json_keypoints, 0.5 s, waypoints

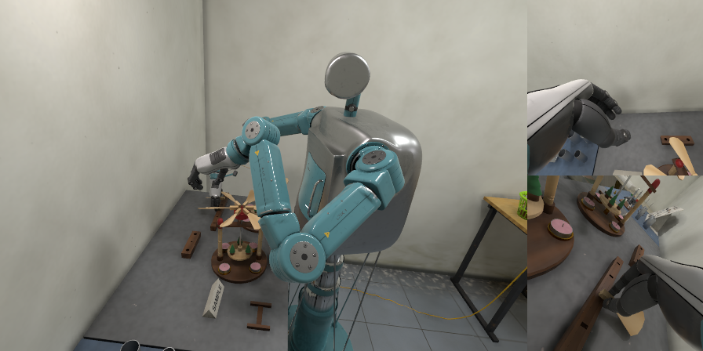R 457 -330 41, 0 0 -100, 19 98 0, 0, tips 15 35 125, 16 56 126, 6 43 73. L 460 131 428, 11 -46 -88, -97 -24 0, 31, tips 15 -23 125, 22 -69 125, 4 -70 125. Base. Camera 410 803 784, -13 -89 -44, -99 11 7
{"right": {"points": [456.7, -330.6, 161.5, 455.2, -339.9, 41.4, 459.1, -320.3, 41.5], "thumb": [15.2, 35.4, 124.6], "index": [15.9, 55.9, 126.3], "middle": [6.1, 43.5, 73.0]}, "left": {"points": [446.3, 186.2, 533.5, 434.9, 125.1, 427.6, 484.8, 137.6, 427.5], "thumb": [15.1, -23.2, 124.6], "index": [21.5, -69.5, 125.0], "middle": [4.3, -69.8, 125.2]}, "base": [0.0, 0.0, 0.000]}

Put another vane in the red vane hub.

{"right": {"points": [452.9, -328.5, 205.6, 450.7, -338.9, 85.6, 454.6, -319.3, 85.5], "thumb": [15.5, 45.8, 121.9], "index": [18.2, 45.3, 121.8], "middle": [6.1, 43.5, 68.8]}, "left": {"points": [446.9, 185.8, 533.6, 434.7, 124.5, 427.9, 485.2, 136.7, 427.8], "thumb": [15.2, -22.6, 124.6], "index": [21.5, -70.0, 125.0]}, "base": [0.2, 0.7, 0.000]}
